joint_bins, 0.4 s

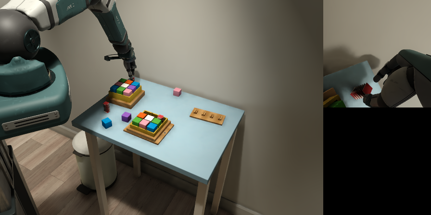R joints -48 79 67 -4 -12, 509 516 66, 11 -7 -99, 53 85 0, 18, tips 15 24 124, 15 70 126, 7 43 74. Torso joints 816. Base. Camera 103 -634 743, 36 72 -59, 90 -44 2

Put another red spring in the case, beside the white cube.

128 138 118 129 129 47 128 128 128 128 128 128 128 128 128 128 128 128 128
